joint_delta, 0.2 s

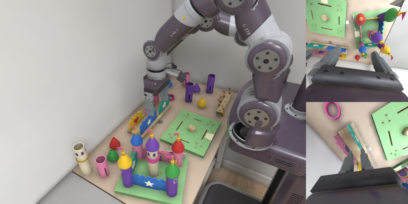R joints -12 55 7 76 0 43 -60, 544 -86 142, -1 0 -100, -95 32 1, 24. L joints 2 6 17 111 0 45 -2, 391 201 306, 0 0 -100, 0 100 0, 94. Torso joints 746. Base. Camera 62 745 784, 44 -68 -59, -85 -52 -3

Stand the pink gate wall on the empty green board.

R507595466383500550367500 L500500500500500501500500 B500500500
